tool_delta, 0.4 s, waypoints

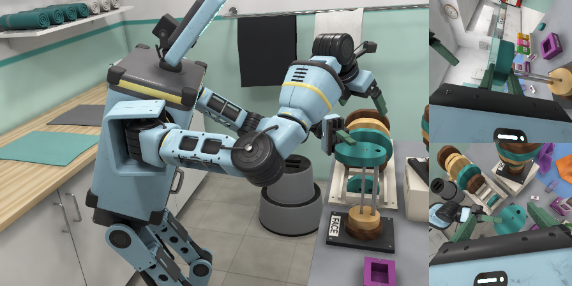R 345 388 998, 46 82 34, 58 0 -81, 110. L 325 516 1011, 26 3 -96, -2 100 3, 27. Base. Camera 765, -4 42 91, 99 10 0

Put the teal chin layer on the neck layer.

R500500500500500500500 L500534501500500500473 B500500500
